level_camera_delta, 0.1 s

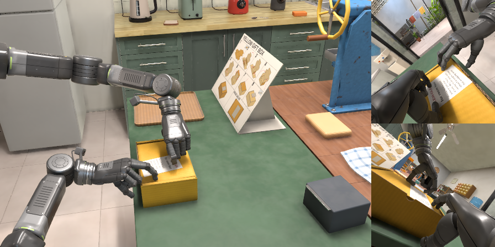R -142 631 778, 66 75 5, 75 -66 5, 79, tips 15 0 124, 24 93 125, 6 94 125, -10 40 66, -21 40 59. L -59 606 859, 2 100 -9, -21 9 97, 23, tips 17 -21 106, 16 -75 107, 6 -44 74, -10 -40 66, -22 -39 60. Base. Camera 688, -1 49 87, 100 3 0

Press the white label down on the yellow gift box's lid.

R499516499499500506485t500501500i499497500m500477499r500500499l500500500 L501500500500500500502t500501501i500500500m500500500r500500500l500500499 B500500500
